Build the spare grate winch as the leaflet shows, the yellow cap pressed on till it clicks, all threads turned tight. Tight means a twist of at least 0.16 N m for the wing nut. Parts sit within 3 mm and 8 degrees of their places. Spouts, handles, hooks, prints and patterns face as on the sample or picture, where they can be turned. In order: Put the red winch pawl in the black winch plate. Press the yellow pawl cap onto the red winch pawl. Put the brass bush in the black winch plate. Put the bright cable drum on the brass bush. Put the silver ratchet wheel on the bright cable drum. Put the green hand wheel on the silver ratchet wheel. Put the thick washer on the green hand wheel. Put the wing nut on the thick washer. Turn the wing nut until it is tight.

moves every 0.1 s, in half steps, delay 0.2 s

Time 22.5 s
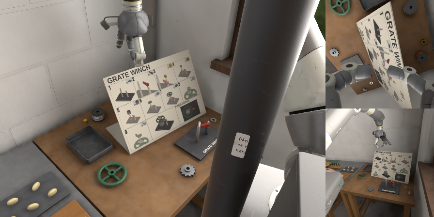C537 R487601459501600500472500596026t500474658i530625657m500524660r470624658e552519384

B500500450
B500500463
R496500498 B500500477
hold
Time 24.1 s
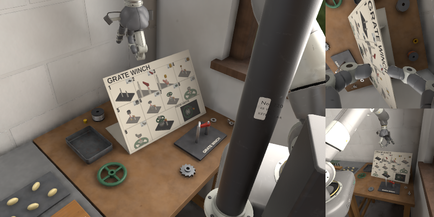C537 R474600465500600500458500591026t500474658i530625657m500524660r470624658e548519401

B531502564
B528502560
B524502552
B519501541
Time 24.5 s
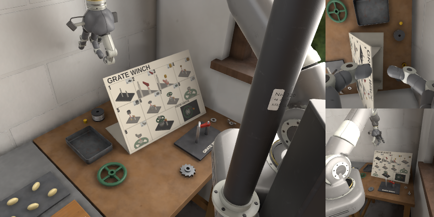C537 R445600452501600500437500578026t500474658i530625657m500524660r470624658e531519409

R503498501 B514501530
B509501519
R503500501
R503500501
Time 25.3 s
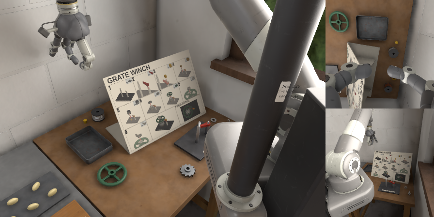C537 R432600444500600500428500570026t500474658i530625657m500524660r470624658e524518411

R498498504500512500500
R496512508500522500500
R494526509500530500500
R492534510503534501500
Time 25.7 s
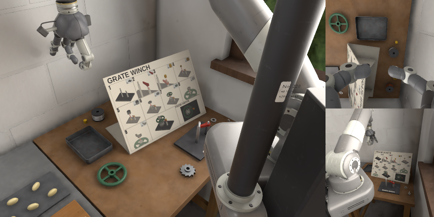C537 R432600444500600500432500573031t500472658i530625657m500526660r470624658e523519410

R492534510503536501500
R494536509501536502500
R495536513501538502500
R495534511500536500500
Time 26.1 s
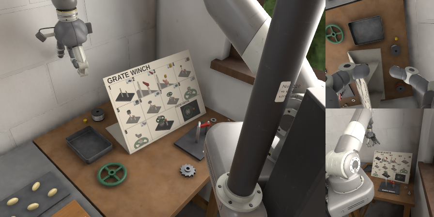C537 R430608446501600501455499589034t500470658i530625657m500527660r470624658e520522411

R494534509502536499500
R496534508503536501500
R496532508501536502500
R498532508501536502500
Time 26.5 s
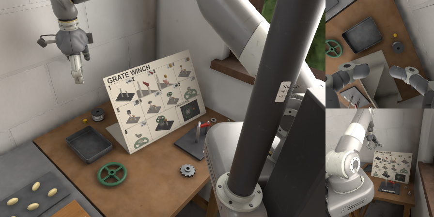C537 R428616449501600502483499598034t500470658i530625657m500527660r470624658e517526412

R497534509503536501500
R496532505503536501500
R496532505501534502500
R500534507501536502500
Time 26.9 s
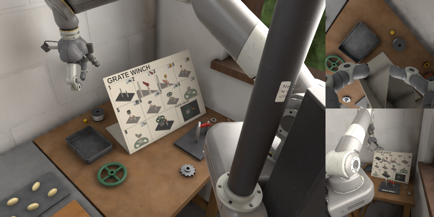C537 R428624451501600502511498599034t500470658i530625657m500527660r470624658e514529412

R497536507501536502500
R496534505501536502500e492516506
R496534505504536502500e494514506
R498534508504536502500e492514503
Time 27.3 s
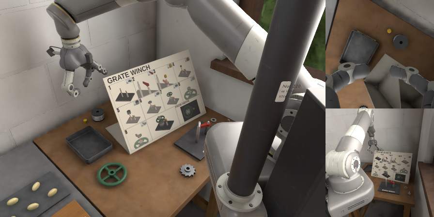C537 R427630452501600502535497594034t500470658i530625657m500527660r470624658e512532412

R497532507501534502500
R496532505501534502500
R496532508501536502500
R496532508501536502500
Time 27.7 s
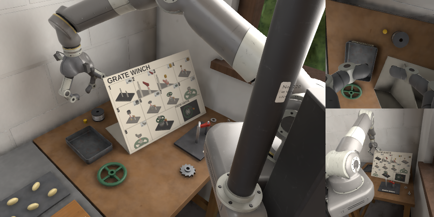C537 R426639453501600504562496578034t500470658i530625657m500527660r470624658e510536413

R497534507501536502500
R499534506502536503500
R499534506504536502500
R499536506503536501500
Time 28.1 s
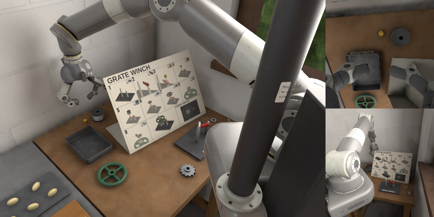C537 R425646455501600504582497558034t500470658i530625657m500527660r470624658e507540413

R499536506501536502500
R497536507502536503500
R498534508502536503500
R497532509501536502500
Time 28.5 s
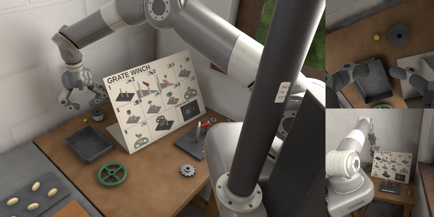C537 R425655456501600505595497532034t500470658i530625657m500527660r470624658e504545412

R495534513501534502500
R491532516501534502500
R491530518501536502500
R489530519501536502500
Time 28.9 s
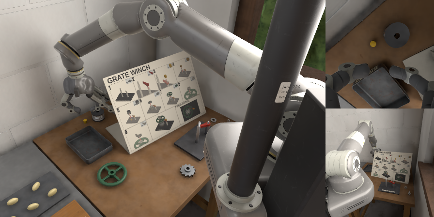C537 R424662459502600505600498505034t500470658i530625657m500527660r470624658e501552412

R487534521501536502500
R490536521501530502500
R491534516501524502500
R495526511501516502500
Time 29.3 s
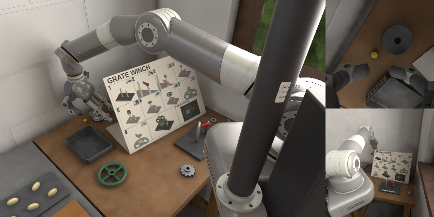C537 R421669463502600505597499477034t500470658i530625657m500527660r470624658e498564413

R496520505501508502500
hold
R500502500
hold
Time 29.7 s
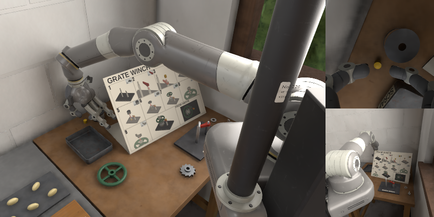C537 R420675465502600505594500467034t500470658i530625657m500527660r470624658e497569413

hold
R502512499t500508500m500495500
R502524499
R502524499m500495500
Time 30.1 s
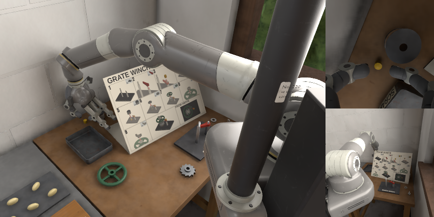C537 R420675465502600506594500467034t500470658i530625657m500527660r470624658e497569413

R500514500m500495500
R500506500m500495500
Rt500502500m500495500
Rt500503499m500495500
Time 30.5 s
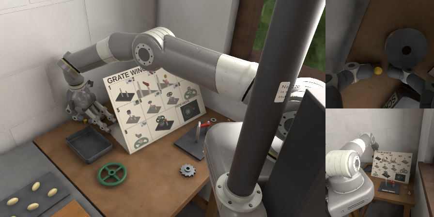C537 R420680465502600506594500467020t500477658i530625657m500521660r470624658e496572413

Rt500504499m500495500
Rt500504499m500495500
Rt500499500m500499500
Rt500504497i500498501m500491495r500499501
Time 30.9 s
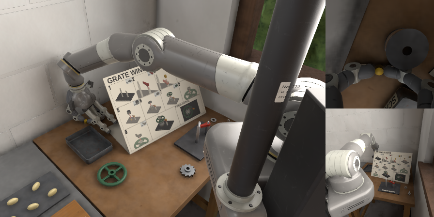C537 R420680465502600506594500467013t500480658i530625657m500516660r470624658e496572413

Rt500509494i500495504m500483489r500495504
Rt500514492i500492506m500478486r500492507
Ri500492506m500480488r500491507
Rt500514493i500492506m500479488r500492506
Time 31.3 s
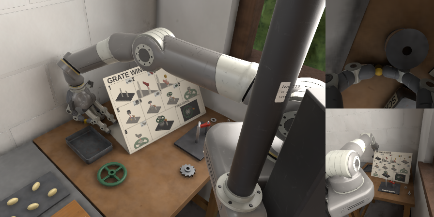C537 R420680465502600506594500467009t500481657i530621660m500513659r470621660e496572413

Ri500492506r500492506
Ri500492505r500492506
Ri500492505r500492506
Ri500492505
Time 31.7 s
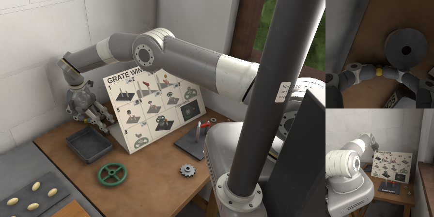C537 R420679465503600505595499467009t500481657i530612667m500514659r470616665e496573413

R498500501i500492505
R498488501i500492505
R500474500501498502500i500492505
R506450498503492501500i500493504
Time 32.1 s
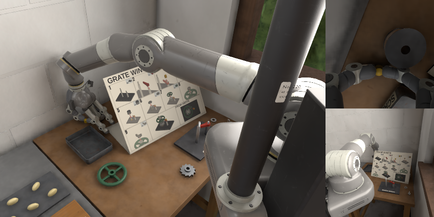C537 R420679465503600505595499467009t500482657i530605671m500514659r470612668e496572413

R513430498503484501500e515426504
R522418497502474499500
R527416497501466497500
R528416498501464497500
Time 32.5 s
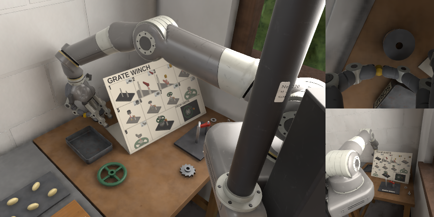C537 R422667465502600507597499476009t500482657i530597676m500514659r470608670e500556413

R530418502501464497500
R531420506499464496500
R531422510498464494500
R531424513500462493500
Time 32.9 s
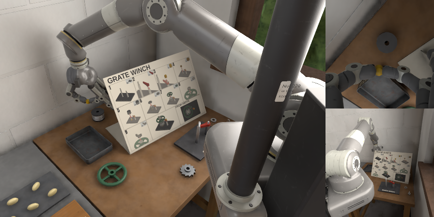C537 R429648465502600509600498504009t500482657i530597676m500514659r470608670e507540412

R533424516500464493500
R538424518498464494500
R543426517497464495500
R549430513497464495500e547456505
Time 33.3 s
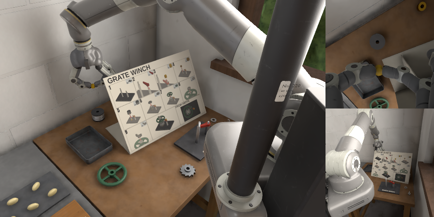C537 R436631468503599510594494532009t500482657i530597676m500514659r470608670e514529412

R555432504498464494500
R567438491498464494500
R576444480498464497500
R588452472498464497500
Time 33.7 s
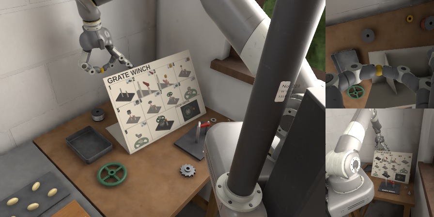C537 R447616470504599510581491558009t500482657i530597676m500514659r470608670e526517410

R593460466498464497500
R596474460497464495500
R596486457497464495500
R599500457496464498500
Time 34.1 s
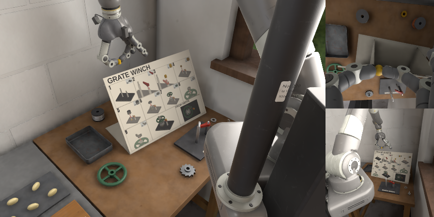C537 R467606463503599510562490578009t500482657i530597676m500514659r470608670e543502402

R600512459494464499500
R597524466496464498500
R593534469496464498500
R588542472494464499500
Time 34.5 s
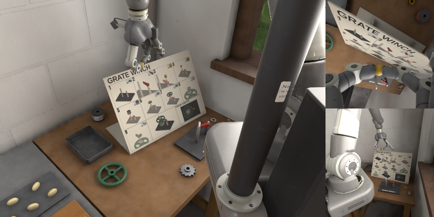C537 R486606455502600509540491591009t500482657i530597676m500514659r470608670e554494394

R585548476494464499500
R580552482494464499500
R575556486494464499500
R569558492496464501500
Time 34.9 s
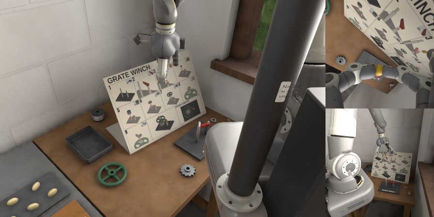C537 R508617448500600506509494599009t500482657i530597676m500514659r470608670e564490386

R566558494496464501500
R565558497496462501500
R562560499496462501500
R562560499498464501500
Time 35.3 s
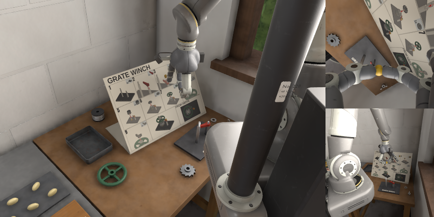C537 R523630446498600502481498598009t500482657i530597676m500514659r470608670e568491391

R563558501498464501500e528516546
R562558499497464502500e532520551
R556558501497468502500e526524550
R546550500498474501500
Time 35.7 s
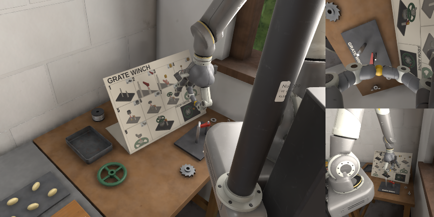C537 R537643446497600499453499588009t500482657i530597676m500514659r470608670e573494401

R536540500498480501500
R521522498500488500500
R507506500
hold
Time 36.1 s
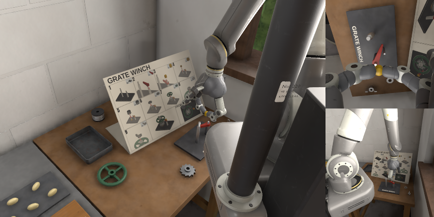C537 R547654446496600496438500578009t500482657i530597676m500514659r470608670e577499409

hold
R503508501500498500500
R506514501
R504510499500498500500
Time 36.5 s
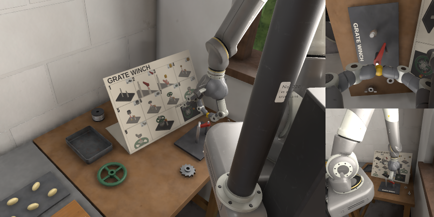C537 R547654446496600497437500577009t500482657i530597676m500514659r470608670e577499409

hold
R502500499
hold
hold
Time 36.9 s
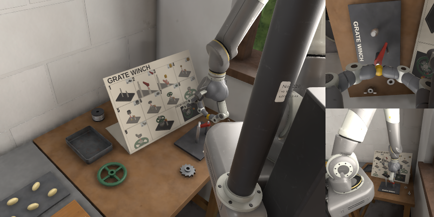C537 R548656446496600497436500577009t500482657i530597676m500514659r470608670e577500410

R503508501501500502500
R503516501
R503522501503500501500
R501522502
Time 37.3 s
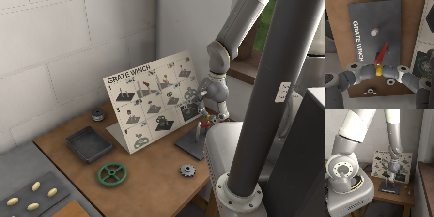C537 R548657446495600497436499577009t500482657i530597676m500514659r470608670e577500411

R500522500
R500524500
R500526500
R501528502
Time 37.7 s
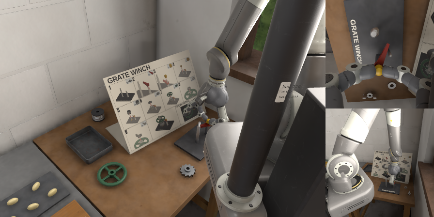C537 R548663446495600498436499577009t500482657i530597676m500514659r470608670e575503416

R501532502
R501532502500500500500
R501532502
R501526502
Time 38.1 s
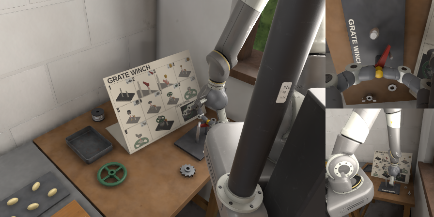C537 R548664446495600500436497577009t500482653i530597676m500514655r470608670e574504417

R501514502
R501502502
R501492502
R501486502
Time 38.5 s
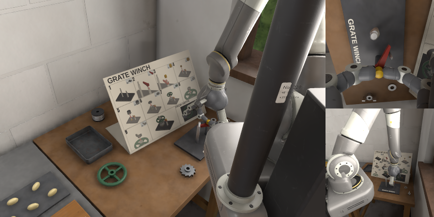C537 R548664446495600500436497577009t500482654i530597676m500514656r470608670e574504417

hold
R501492502
Rt500514492m500478485
hold
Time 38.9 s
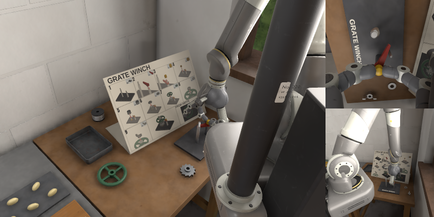C537 R548663446495600499436498577009t500481657i530597676m500514660r470608670e575503415

Rt500511494m500483489
R501496502t500504498m500494497
R501498502t500499500m500501500
Rt500498500m500502500
Rt500497500m500503500
Rt500496499m500503499
Rt500493501i500513492m500508500r500508494
